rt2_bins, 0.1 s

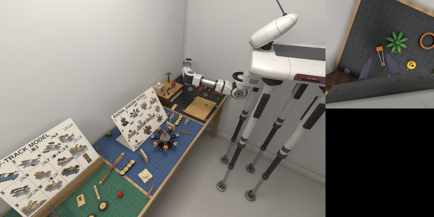R 731 -416 77, 12 -27 -96, -92 -39 0, 36. Base. Camera 355 1085 965, 31 -70 -65, -93 -38 -3

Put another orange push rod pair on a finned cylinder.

0 129 124 117 127 128 128 171 128 128 128
